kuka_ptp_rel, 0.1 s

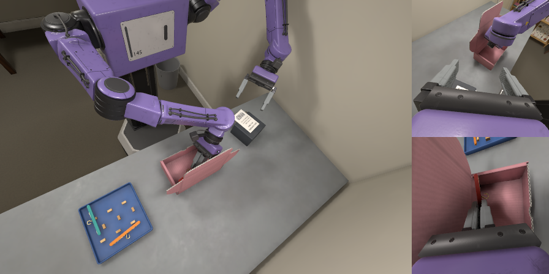R joints 92 3 68 70 28 123 115, 575 -87 99, 24 -61 -76, -96 -7 -26, 9. L joints 159 38 1 115 47 -42 79, 516 193 254, 35 -75 -56, -91 -42 0, 94. Torso joints 708. Base. Camera 720 -294 777, -29 41 -87, 60 78 16

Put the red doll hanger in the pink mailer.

R: PTP_REL {A1 -2.11, A2 -0.50, A3 -0.17, A4 -1.49, A5 -0.64, A6 -1.46, A7 0.96}
R: GRIP(0.0)
L: PTP_REL {A1 -0.05, A2 -0.07, A3 0.08, A4 -0.01, A5 0.02, A6 0.05, A7 0.03}
